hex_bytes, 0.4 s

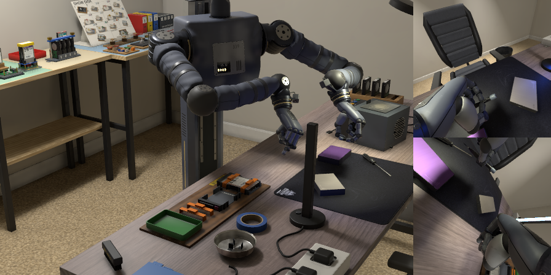R 247 723 1752, -36 92 -18, 70 14 -70, 0, tips 21 44 81, 17 48 125, 6 44 75, -10 40 66, -23 39 60. L 449 697 1756, -26 92 -30, -77 -1 63, 0, tips 18 -37 106, 19 -54 108, 7 -45 63, -10 -42 56, -22 -42 51. Base. Camera 798, 0 36 93, 100 1 0

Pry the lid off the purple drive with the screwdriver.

800800800800800800FFF80080080080080080080080080080080080080080080082896D757855D8975CFE6800800800800800800800800800800800800800800800800800800
